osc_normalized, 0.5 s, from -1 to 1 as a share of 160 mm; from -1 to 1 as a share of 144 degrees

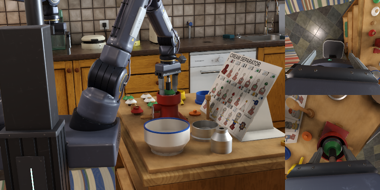R 351 -424 930, 0 0 -100, -68 73 1, 67. L 374 50 1107, 0 0 -100, 0 -100 0, 110. Base. Camera -1197 -342 1328, 97 2 -26, 1 -100 -4

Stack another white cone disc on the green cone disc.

[0.155, 0.040, 0.154, 0.000, 0.000, 0.000, -0.25, -0.005, 0.000, 0.002, 0.000, 0.000, 0.000, -1.00, 0.000, 0.000, 0.000]
